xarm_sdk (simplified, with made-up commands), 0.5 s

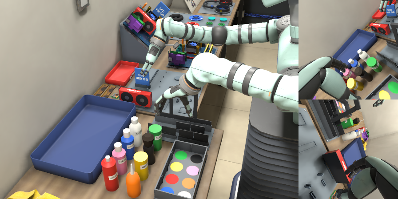R 659 39 134, 41 -2 -91, -1 100 -2, 38, tips 13 14 104, 18 65 105, 3 65 105. L 425 408 233, -6 0 -100, -100 -1 6, 81, tips 13 10 103, 18 -89 104, 3 -90 105. Base. Camera 216 1151 841, 30 -76 -58, -94 -34 -4
right.set_servo_cartesian([658.7, 38.6, 134.0, -178.5, 24.4, -178.7])
right.set_gripper_position(397)
right.move_thumb(12.7, 14.3, 104.3)
right.move_index(17.7, 64.5, 105.3)
right.move_middle(3.2, 64.6, 105.0)
left.set_servo_cartesian([424.6, 407.7, 233.3, 176.6, 0.0, -89.7])
left.set_gripper_position(850)
left.move_thumb(12.7, 10.3, 103.3)
left.move_index(17.8, -89.0, 104.3)
left.move_middle(3.4, -89.5, 105.3)
base.move(0.0, 0.0, 0.0)

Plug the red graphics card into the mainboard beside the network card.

right.set_servo_cartesian([679.5, 121.9, 118.9, -179.8, 25.2, -179.7])
right.set_gripper_position(399)
right.move_thumb(12.8, 15.0, 104.4)
right.move_index(17.7, 64.5, 105.1)
right.move_middle(2.9, 64.7, 105.2)
left.set_servo_cartesian([424.5, 407.8, 233.1, 176.6, 0.0, -89.7])
